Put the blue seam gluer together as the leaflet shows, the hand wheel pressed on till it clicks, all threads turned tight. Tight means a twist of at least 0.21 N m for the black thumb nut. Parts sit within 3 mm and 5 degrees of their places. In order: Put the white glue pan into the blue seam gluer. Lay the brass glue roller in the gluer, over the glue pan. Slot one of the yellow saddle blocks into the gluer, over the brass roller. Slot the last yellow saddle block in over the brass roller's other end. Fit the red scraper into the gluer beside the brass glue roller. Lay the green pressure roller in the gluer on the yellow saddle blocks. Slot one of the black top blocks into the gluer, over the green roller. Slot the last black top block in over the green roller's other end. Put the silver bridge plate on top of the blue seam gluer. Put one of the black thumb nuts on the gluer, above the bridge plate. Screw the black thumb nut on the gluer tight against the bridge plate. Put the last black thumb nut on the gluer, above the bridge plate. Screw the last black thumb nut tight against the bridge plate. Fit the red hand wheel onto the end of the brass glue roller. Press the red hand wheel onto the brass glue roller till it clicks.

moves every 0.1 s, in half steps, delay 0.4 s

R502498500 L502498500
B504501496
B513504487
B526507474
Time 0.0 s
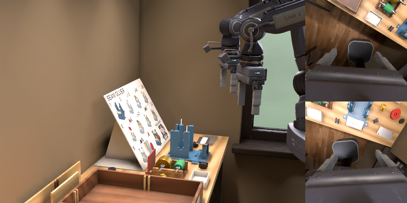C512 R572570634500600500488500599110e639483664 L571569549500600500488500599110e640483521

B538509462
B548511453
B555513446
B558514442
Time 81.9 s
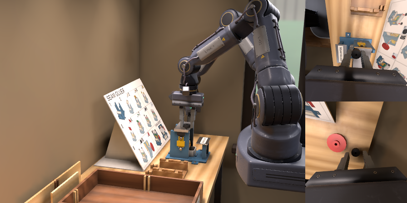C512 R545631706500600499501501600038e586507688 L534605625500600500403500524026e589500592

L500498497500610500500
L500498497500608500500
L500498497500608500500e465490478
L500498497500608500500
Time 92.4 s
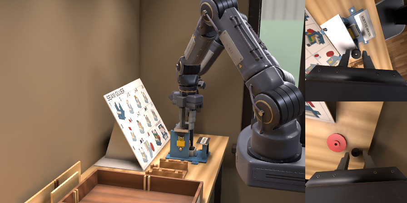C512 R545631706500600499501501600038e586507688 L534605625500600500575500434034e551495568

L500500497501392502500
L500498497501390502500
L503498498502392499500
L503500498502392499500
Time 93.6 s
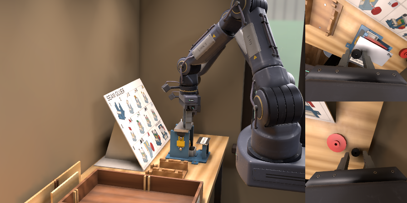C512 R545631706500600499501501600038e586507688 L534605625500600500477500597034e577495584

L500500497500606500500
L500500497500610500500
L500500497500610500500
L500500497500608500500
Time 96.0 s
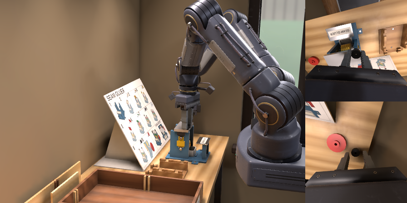C512 R545631706500600499501501600038e586507688 L534605625500600500437500422026e536502561

L501500494500504500500
L500500497
hold
hold
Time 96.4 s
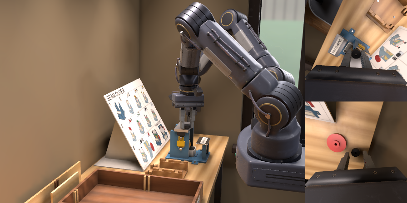C512 R545631706500600499501501600038e586507688 L534605625500600500402500479026e531506558

hold
hold
L502498499500454500500e517486510
L502498499500408500500
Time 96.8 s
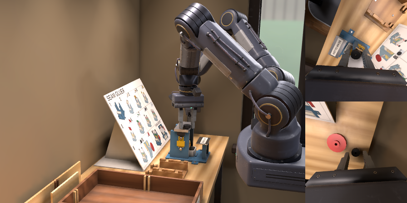C512 R545631706500600499501501600038e586507688 L534606625500600500402500481035e531506558

L503498498501392502500
L500498497501390502500
L500498497500390500500
L502498499500390500500
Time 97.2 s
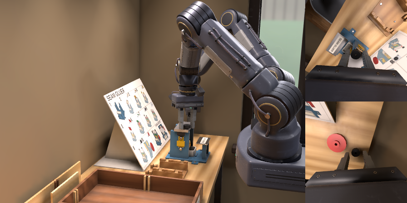C512 R545631706500600499501501600038e586507688 L534606625500600500409500459035e532505559

L502498499500392500500
L500498497501390502500
L502498496501392502500
L503498498500392500500e539486521
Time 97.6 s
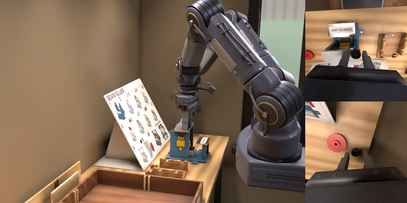C512 R545631706500600499501501600038e586507688 L534606625500600500469500405035e539500562

L502498499500390500500
L502498499501392502500
L500498497501390502500
L500498497502392499500
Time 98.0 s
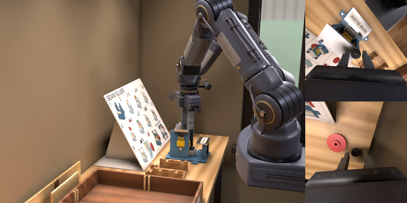C512 R545631706500600499501501600038e586507688 L534606625500600500550500414035e546496566

L500500497502390499500
L502500496500392500500
L503498498500390500500e542498529
L502498499500390500500
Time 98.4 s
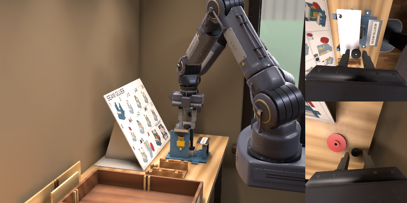C512 R545631706500600499501501600038e586507688 L534605625499600500598501479035e555494571

L502498499500392500500
L500500497500392500500
L502498496500390500500
L502498496501390502500
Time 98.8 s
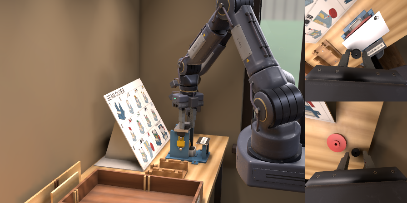C512 R545631706500600499501501600038e586507688 L534605625500600500581500558035e563493575

L502500499501390502500
L502498499500392500500e544514530
L500498497500392500500
L500498497501390502465
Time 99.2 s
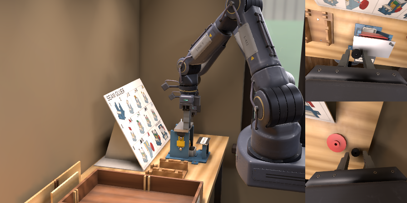C512 R545631706500600499501501600038e586507688 L534605625500600500511500599035e571494581

L500500497503394500500
L503500498502402499500
L502498499500438500500
L502498499500488500500
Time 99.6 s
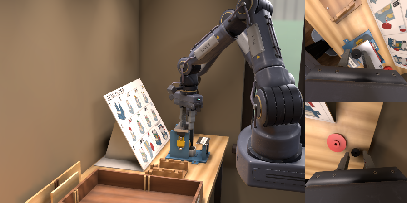C512 R545631706500600499501501600038e586507688 L534605625500600500433500574035e581496587

L500498497500544500500
L502498496500588500500e473486482
L500498497500606500500
L500498497500612500500
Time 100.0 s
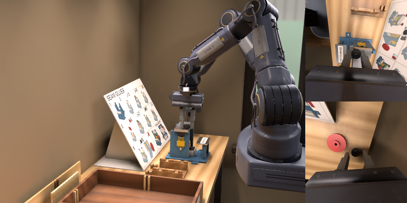C512 R545631706500600499501501600038e586507688 L534605625500600500404500527025e587500591

L500498497500608500500
L500498497500610500500
L500498497500608500500
L500498497500610500500
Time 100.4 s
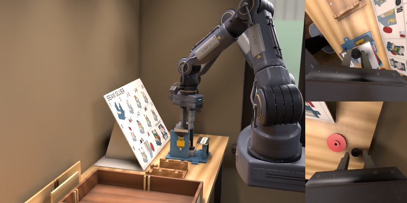C512 R545631706500600499501501600038e586507688 L534605625500600500440500580025e582497588

L500498497500610500500
L500498497500608500500
L500498497500610500500e463500479
L500498497500610500500
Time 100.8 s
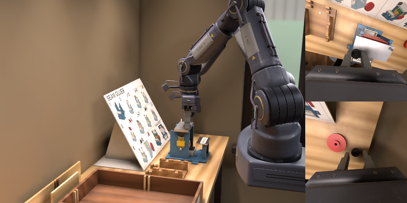C512 R545631706500600499501501600038e586507688 L534605625500600500519500598025e573494582

L500498497498610501500
L500498497498608501500
L500500497498610501500
L500500497498610501500
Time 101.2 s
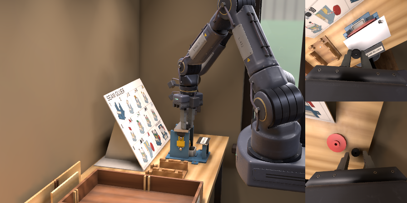C512 R545631706500600499501501600038e586507688 L534605625500600500586500552025e564493576

L500500497498610501500
L500500497500608500500
L500500497500610500500e468512483
L500500497500608500500
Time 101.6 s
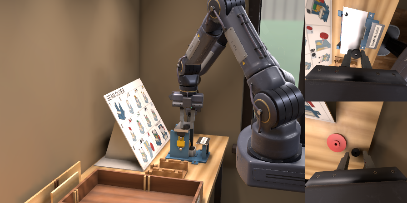C512 R545631706500600499501501600038e586507688 L534605625500600500596500471025e556494571

L500500497500610500500
L500500497500608500500
L500500497500608500500
L500500497498608501500
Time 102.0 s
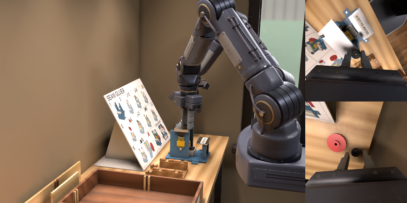C512 R545631706500600499501501600038e586507688 L534605625500600500543500410025e548496567

L500500497498608501500
L500500497500608500500
L500500497500610500500
L500500497498602501510
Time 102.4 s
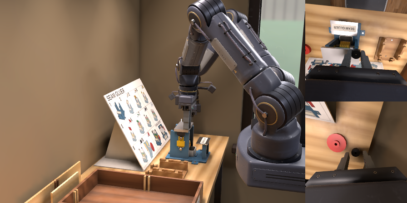C512 R545631706500600499501501600038e586507688 L534606625500600500462500407025e540500563

L500500497498564501500
L500500497500522500500
L500500497500504500500
hold
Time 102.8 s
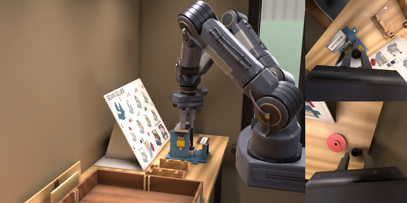C512 R545631706500600499501501600038e586507688 L534606625500600500406500465025e533504559

hold
hold
hold
hold
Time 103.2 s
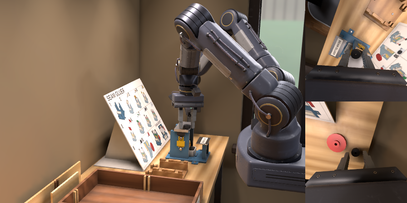C512 R545631706500600499501501600038e586507688 L534606625500600500401500484035e530506558

R502508496503504500500 L502498496500454500500e517486510
R504516495503506500500 L502498496500408500500
R503522493500504500500 L502498499500394500500
R501522494500502500462 L502498499501392502500
R499514498 L500498497501392502500
R502502499 L502498499500392500500
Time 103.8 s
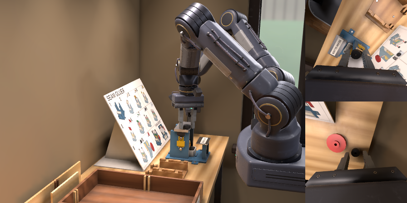C512 R545632706500600500503500600038e585508687 L534606625500600500405500470035e532505559

L502498499500392500500
R502498499 L500498497501390502500
L502498496500390500500
L502498499502394499500e537486521
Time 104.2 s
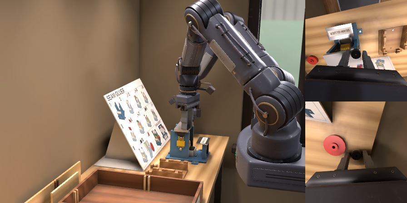C512 R545636706499600500505500600038e582510688 L534606625500600500457500410035e539500562

L502498499500392500500
L500498497500390500500
L500500497501392502500
L502500496500392500500
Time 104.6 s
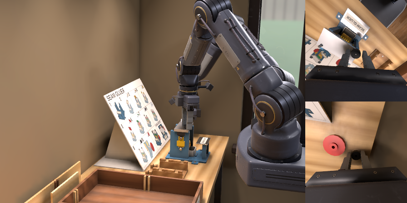C512 R546636706499600500505500600026e582510688 L534606625500600500538500407035e546497566

L503498498500394500500
L502498499500392500500
L502498499500392500500
L500498497500392500500
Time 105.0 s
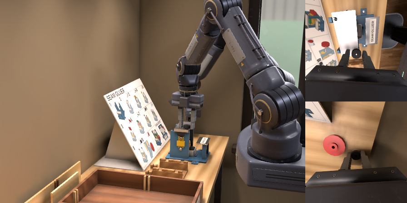C512 R546636706499600500505500600026e583510688 L534606625500600500594500465035e554494570

L500498497500390500500e544500528
L500498497501392502500
L503498498501394502500
L503500498500392500500
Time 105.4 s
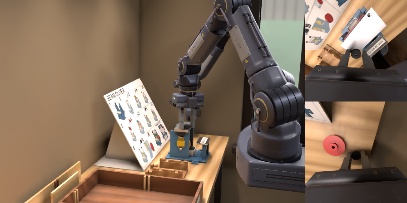C512 R546636706499600500505500600026e582510688 L534605625500600500590500544035e562493575

L500500497500392500500
L500498497500390500500
L502498499502392499500
L502498499501390502465
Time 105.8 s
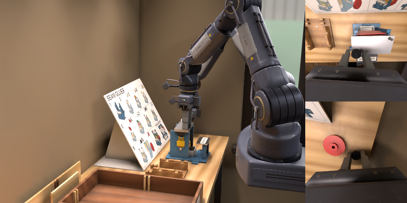C512 R546636706499600500505500600026e582510688 L534605625499600500528500596035e571493580

L500500497501394502500e544520530
L502500496500398500500
L502498499500438500500
L502498499500490500500
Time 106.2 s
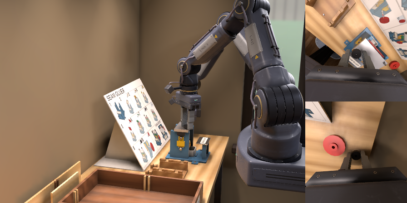C512 R546636706499600500505500600026e582510688 L534605625500600500447500585035e579496586

L502498499500544500500
L500498497500588500500
L500498497500606500500
L500498497500608500500
